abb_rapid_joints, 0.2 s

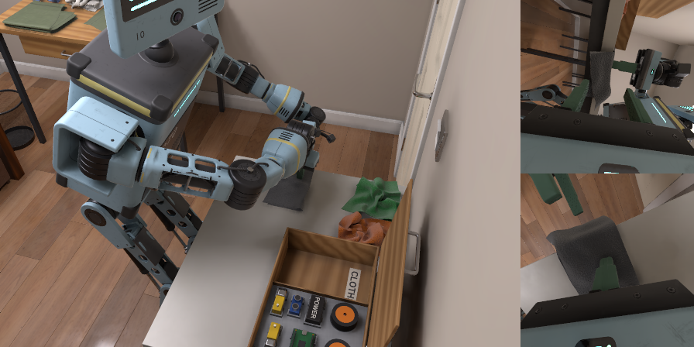R joints 92 -12 -95 67 73 -70 1, 423 187 16, 0 21 -98, 99 -17 -3, 0. L joints 37 45 -30 61 142 -91 -28, 401 303 1, 1 -100 -1, 0 -1 100, 64. Torso joints 437. Base. Camera 643 -932 1096, -22 69 -69, 96 29 -2
T_ROB_R: MoveAbsJ [91.9,-12.4,-95.1,66.8,72.7,-69.7,0.8], vmax, fine, tool0;
T_ROB_R: g_MoveTo 0.0;
T_ROB_L: MoveAbsJ [36.5,45.2,-30.1,61.1,142.3,-91.5,-27.6], vmax, fine, tool0;
T_ROB_L: g_MoveTo 63.8;
Set_torso [436.8];
Set_base [0.0,0.0,0.0];

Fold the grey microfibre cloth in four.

T_ROB_R: MoveAbsJ [91.7,-12.1,-95.2,67.1,72.6,-69.6,0.8], vmax, fine, tool0;
T_ROB_R: g_MoveTo 1.5;
